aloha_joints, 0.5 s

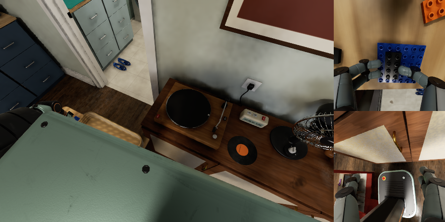R joints -42 2 81 69 -22 36, 170 -174 741, 48 34 -81, 0 -92 -39, 126, tips 0 -75 146, 12 74 147, -12 74 147. L joints -33 60 68 74 -47 -122, 207 651 851, 1 3 -100, 13 99 3, 32, tips 0 26 129, 12 -23 130, -12 -23 130. Torso joints 902. Base. Camera 110 26 1645, 44 17 -88, 37 -93 0
[-0.572, 1.047, 1.182, 1.292, -0.829, -2.128, 0.25, 0.000, 0.026, 0.129, 0.012, -0.023, 0.130, -0.012, -0.023, 0.130, -0.729, 0.043, 1.422, 1.206, -0.383, 0.637, 1.00, 0.000, -0.075, 0.146, 0.012, 0.074, 0.147, -0.012, 0.074, 0.147, 0.902, 0.000, 0.000, 0.000]

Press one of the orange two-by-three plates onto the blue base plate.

[-0.851, 1.280, 1.324, 1.316, -0.579, -1.591, 0.33, 0.000, 0.030, 0.129, 0.012, -0.028, 0.131, -0.012, -0.028, 0.131, -0.728, 0.043, 1.420, 1.207, -0.383, 0.636, 1.00, 0.000, -0.075, 0.146, 0.012, 0.074, 0.147, -0.012, 0.074, 0.147, 0.902, 0.000, 0.000, 0.000]
